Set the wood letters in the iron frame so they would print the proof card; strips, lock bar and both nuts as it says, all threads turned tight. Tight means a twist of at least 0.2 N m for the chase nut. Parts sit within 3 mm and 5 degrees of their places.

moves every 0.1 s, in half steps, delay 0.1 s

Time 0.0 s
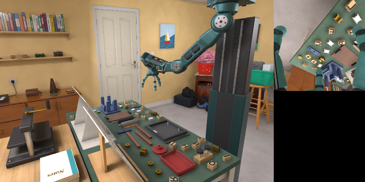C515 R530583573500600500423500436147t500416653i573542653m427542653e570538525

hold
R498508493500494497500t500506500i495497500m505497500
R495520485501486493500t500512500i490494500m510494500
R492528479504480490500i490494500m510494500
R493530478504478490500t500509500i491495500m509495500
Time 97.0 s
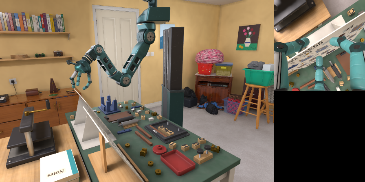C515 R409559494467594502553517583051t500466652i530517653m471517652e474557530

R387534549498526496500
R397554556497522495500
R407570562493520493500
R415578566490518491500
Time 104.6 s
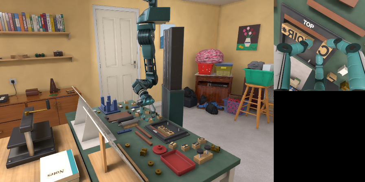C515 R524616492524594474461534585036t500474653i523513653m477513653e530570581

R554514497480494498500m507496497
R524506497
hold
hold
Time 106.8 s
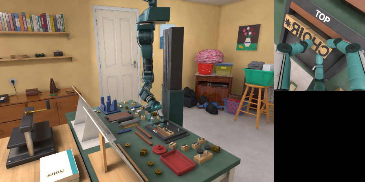C515 R534626491526590464458544579037t500473653i523513652m477513653e524568589

Ri499499498m501500498
Ri500500499m500500499
hold
Ri501500500m499500500
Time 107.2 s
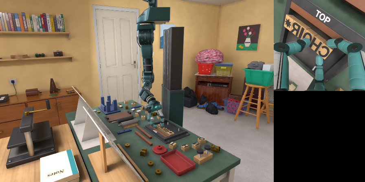C515 R534626490526590464458544579042t500468653i524514651m475514651e524568589

Ri501501500m499501500
Ri502501501
Ri502501501m498501501
Ri503501502
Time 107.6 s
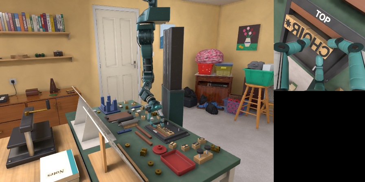C515 R534626490526590464458544579043t500468653i525514651m474515651e524568589

R500496500m498501501
R500478500i503502501
R496458502501502499500t500498500i505503501m497502501
R481458507511506497500i503502500
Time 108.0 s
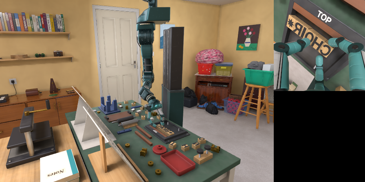C515 R534621490526590464458544580048t500468653i528516653m472516652e524568589

R461470516521510495500
R435476528537516495500
R413478541548522494500
R395478552553526494500
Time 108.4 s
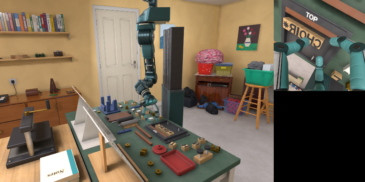C515 R522616497527595483469525592052t500466653i530517653m470517653e531570582

R392482562551528494500
R394486571544530493500
R400488580535532494500
R405490589525534496500
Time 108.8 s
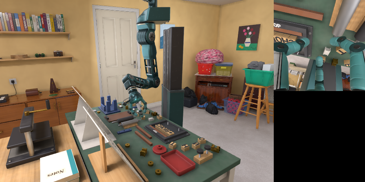C515 R500612512532595506492497600052t500466653i530517653m470517653e531573566

R414494594520536499500i499500500
R421500601516540503500
R427504606513542506500
R437508613510542509500
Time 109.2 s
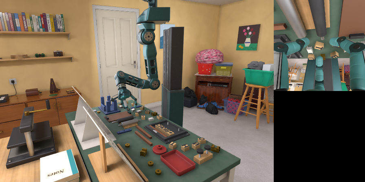C515 R483612533533594506521487597051t500466653i530517653m470517653e530574559

R447510616511542515500
R466510622511540521500
R485508626511536523500
R505508624516530525500
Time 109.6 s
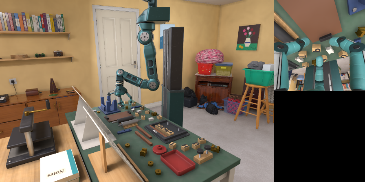C515 R476613559523597502550486585051t500466653i530517653m470517653e531573552

R519508624523526526500
R531510621533526526500
R540512618541526529500
R544512616544528529500
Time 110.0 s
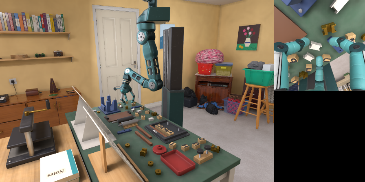C515 R481616585506598519569483570051t500466653i530517653m470517653e534571539

R545512612541528526500
R540514594534524519500
R531514570526518513500
R518508540516510506500
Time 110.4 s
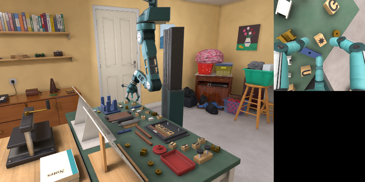C515 R489618603498592539582480553051t500466653i530517653m470517653e529570530

hold
hold
hold
R496516504501498499500
